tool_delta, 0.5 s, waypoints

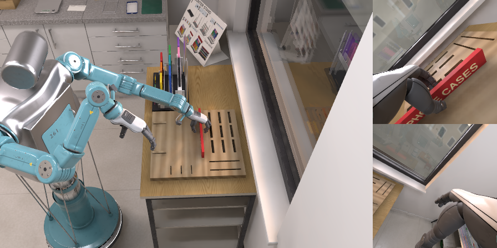R -170 940 767, 0 100 0, 94 0 -35, 96, tips 15 -12 123, 21 106 124, 4 106 125. L 66 1403 1208, 3 100 0, -100 3 -4, 37, tips 15 -21 125, 21 -73 126, 4 -73 125. Base. Camera 1466, 0 75 67, 100 0 0

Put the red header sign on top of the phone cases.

R500500500500500500500 L500499500501500500474t502481498i501513498m499507502 B500500500
